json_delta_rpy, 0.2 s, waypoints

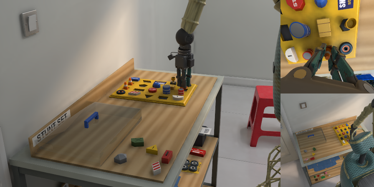R 589 -291 860, 1 0 -100, -46 -89 -1, 18. Camera 295 1398 1512, 27 -88 -38, -96 -28 -3

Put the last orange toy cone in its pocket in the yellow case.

{"arm": {"position": {"x": -0.6, "y": 0.2, "z": -4.3}, "rotation": {"roll": 0.0, "pitch": 0.0, "yaw": 0.5}, "grip": 0.09}}
